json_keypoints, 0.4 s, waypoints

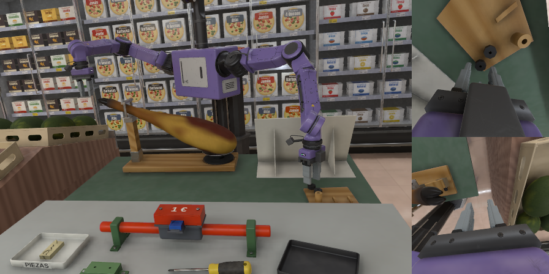R 569 -301 1173, 0 1 -100, 58 -82 0, 33. L 223 706 852, 0 0 -100, 99 -13 0, 42. Base. Camera 1244 1258 1383, -65 -70 -29, -71 70 -9
{"right": {"points": [568.6, -301.6, 1293.0, 553.6, -279.1, 1173.1, 584.3, -322.4, 1172.9]}, "left": {"points": [223.2, 706.4, 972.2, 253.9, 702.1, 852.2, 192.4, 710.4, 852.2]}, "base": [0.0, 0.0, 0.000]}

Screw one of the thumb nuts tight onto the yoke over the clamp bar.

{"right": {"points": [568.8, -301.4, 1292.9, 553.8, -279.0, 1173.0, 584.5, -322.3, 1172.8]}, "left": {"points": [223.5, 705.4, 942.4, 254.2, 701.1, 822.4, 192.7, 709.4, 822.4]}}
